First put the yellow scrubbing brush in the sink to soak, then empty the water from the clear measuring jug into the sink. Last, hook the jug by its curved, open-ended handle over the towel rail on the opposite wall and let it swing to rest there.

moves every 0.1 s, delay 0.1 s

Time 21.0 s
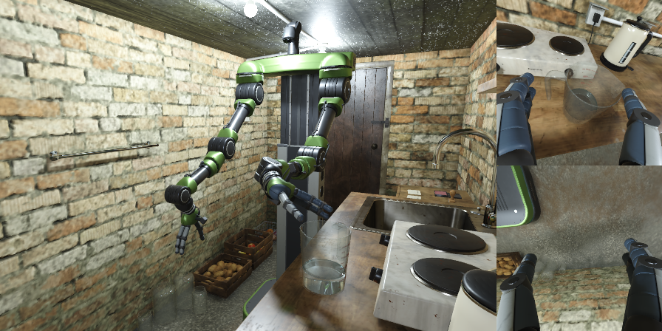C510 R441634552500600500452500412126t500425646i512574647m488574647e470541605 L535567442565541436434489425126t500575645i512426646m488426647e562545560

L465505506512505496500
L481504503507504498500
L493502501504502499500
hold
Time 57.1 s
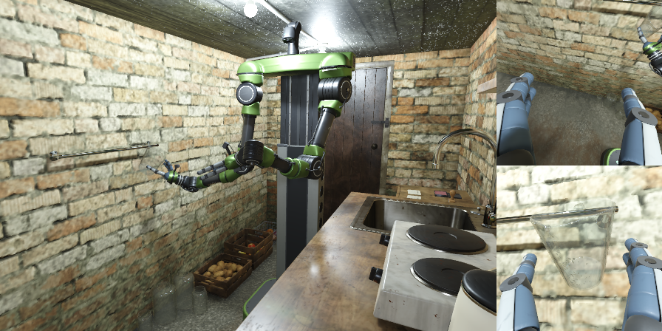C510 R372577696422448535543496590126t500425646i512574647m488574647e499571667 L460561560412541525529503596126t500575646i512426647m488426646e567560584

R545528482
R541525484
R534520487
R525514491
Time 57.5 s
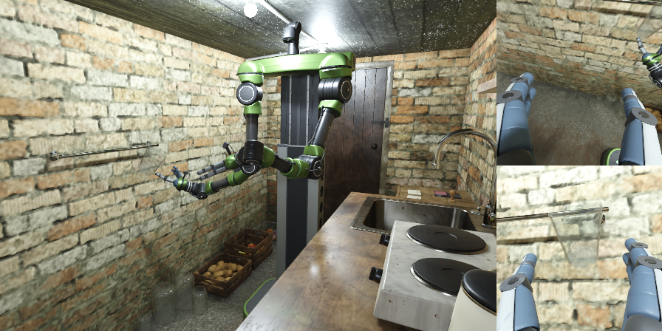C510 R385586690422448535543496590126t500425646i512574647m488574647e508571664 L460561560412541525529503596126t500575646i512426647m488426646e567560584

R516509495
hold
R504501499
hold
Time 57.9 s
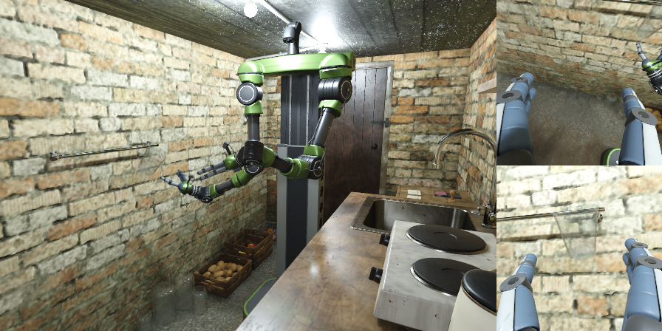C510 R390589688422448535543496590126t500425646i512574647m488574647e510571664 L460561560412541525529503596126t500575646i512426647m488426646e567560584

hold
hold
hold
hold
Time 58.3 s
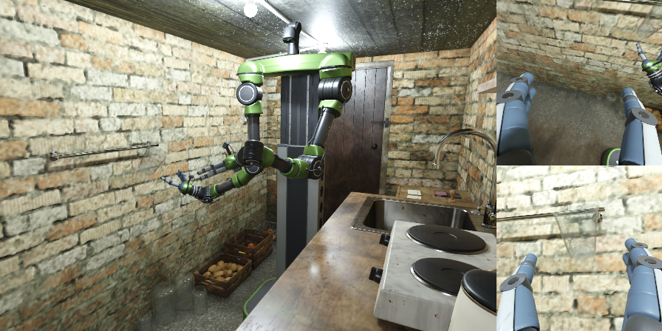C510 R390589688422448535543496590126t500425646i512574647m488574647e510571664 L460561560412541525529503596126t500575646i512426647m488426646e567560584

hold
hold
hold
hold
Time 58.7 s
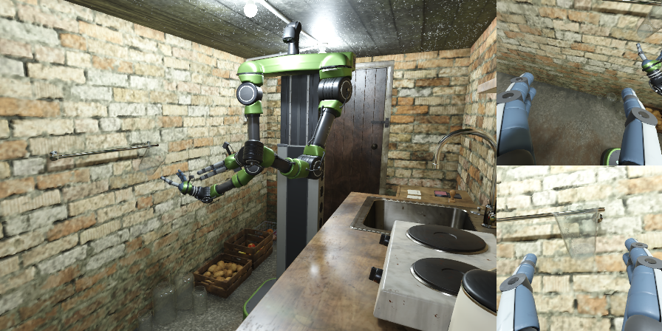C510 R390589688422448535543496590126t500425646i512574647m488574647e510571664 L460561560412541525529503596126t500575646i512426647m488426646e567560584

hold
hold
hold
hold
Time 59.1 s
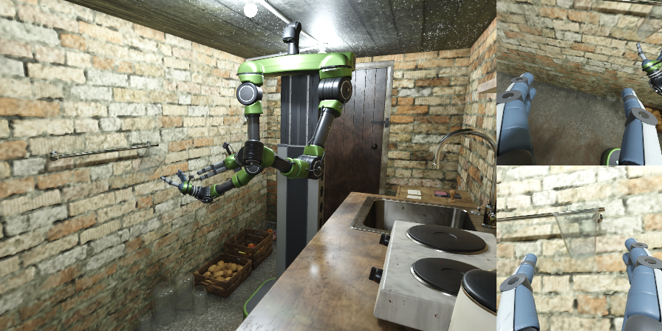C510 R390589688422448535543496590126t500425646i512574647m488574647e510571664 L460561560412541525529503596126t500575646i512426647m488426646e567560584

hold
hold
hold
hold
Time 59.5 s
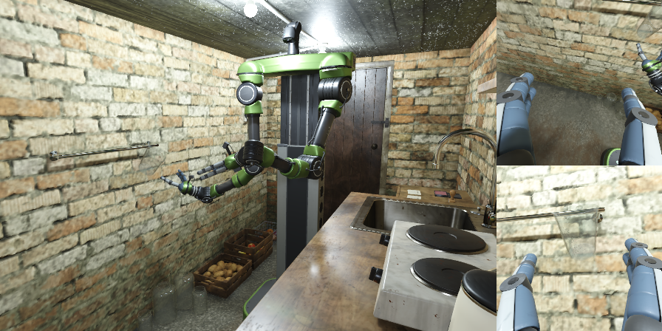C510 R390589688422448535543496590126t500425646i512574647m488574647e510571664 L460561560412541525529503596126t500575646i512426647m488426646e567560584

done
